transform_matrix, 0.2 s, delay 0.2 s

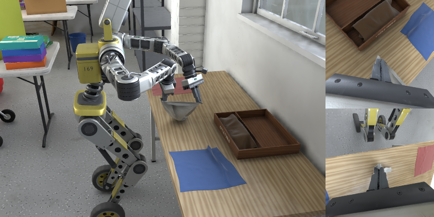R 291 -217 173, -1 39 -92, -12 92 38, 2. L 465 -217 147, 26 -37 -89, -81 -58 0, 2. Base. Camera 54 -1626 866, 14 87 -47, 99 -16 0
right matrix: -0.993 -0.119 -0.007 0.291 -0.113 0.916 0.386 -0.217 -0.040 0.384 -0.923 0.173; gripper: 0.002
left matrix: 0.519 -0.814 0.261 0.465 -0.727 -0.581 -0.367 -0.217 0.450 0.001 -0.893 0.147; gripper: 0.002
base: 0.000 0.000 0.000

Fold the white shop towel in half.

right matrix: -0.951 -0.299 0.081 0.297 -0.251 0.897 0.365 -0.177 -0.181 0.327 -0.927 0.210; gripper: 0.000
left matrix: 0.537 -0.800 0.266 0.481 -0.718 -0.599 -0.354 -0.176 0.443 -0.002 -0.897 0.192; gripper: 0.000
